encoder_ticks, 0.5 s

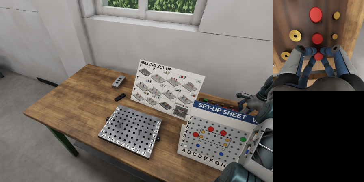R joints 25 -6 57 46 -5 73 30, 732 -231 909, 8 0 -100, 71 -70 6, 25, tips 0 -21 157, 21 0 157, 0 23 157, -23 0 157. Torso joints 574. Base. Head 24 43. Camera 16 197 1552, 67 30 -68, 41 -91 0
2329,1979,2696,2570,1993,2876,2392,25,0,-21,157,21,0,157,0,23,157,-23,0,157,574,0,0,2048,2322,2537

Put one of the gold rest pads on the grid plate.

2341,1949,2607,2731,2007,2802,2413,9,0,-4,149,-1,0,145,-1,-2,145,2,0,145,575,0,0,2047,2321,2537
